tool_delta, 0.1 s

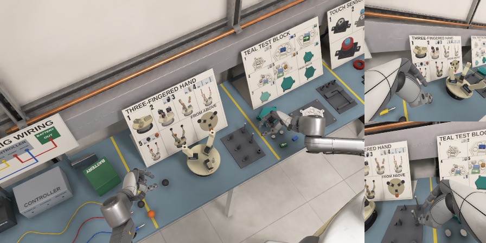R 278 1308 747, -63 76 -16, -24 0 97, 10, tips 15 32 134, 17 69 135, 7 47 80, -11 44 71. L -171 1210 484, 60 77 24, 37 0 -93, 10, tips 15 -32 134, 16 -70 136, 7 -46 80, -11 -43 71. Camera 1407, -4 85 52, 100 5 0

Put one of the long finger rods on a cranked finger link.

R501500506500500500501t500500500i500501500m500500500r500500500 L500500500500500500501t500500500i500500500m500500500r500500500
